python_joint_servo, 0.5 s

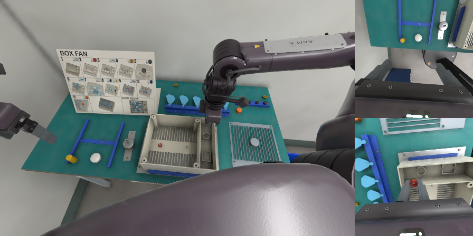R joints 106 60 -115 126 -76 -1 89, 373 -235 139, 0 -1 -100, -91 41 0, 16. L joints 150 58 -136 121 -82 28 -62, 400 286 299, 0 0 -100, -42 -91 0, 110. Torso joints 755. Base. Camera 120 -22 652, 51 -17 -85, -32 -95 0
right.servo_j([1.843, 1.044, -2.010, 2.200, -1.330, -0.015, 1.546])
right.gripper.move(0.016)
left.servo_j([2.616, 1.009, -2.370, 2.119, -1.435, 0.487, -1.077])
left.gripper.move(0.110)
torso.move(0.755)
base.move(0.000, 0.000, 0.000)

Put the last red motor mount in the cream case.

right.servo_j([1.758, 0.719, -2.017, 2.241, -1.230, -0.089, 1.896])
right.gripper.move(0.007)
left.servo_j([2.618, 1.008, -2.368, 2.118, -1.437, 0.491, -1.076])
torso.move(0.754)
